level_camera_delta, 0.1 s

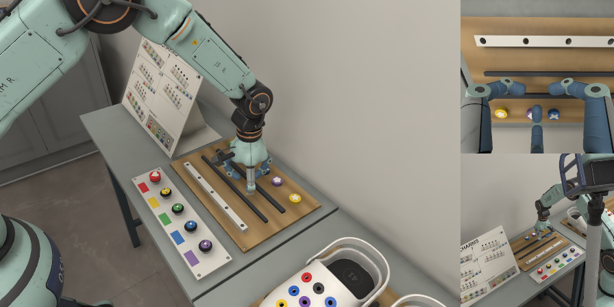R 35 595 620, -1 100 0, -8 0 100, 39, tips 0 -28 132, 24 13 133, -24 13 132. Base. Camera 640, -1 63 78, 100 2 0

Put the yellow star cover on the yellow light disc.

R556503489500500499499t500501500i501499500m499499500
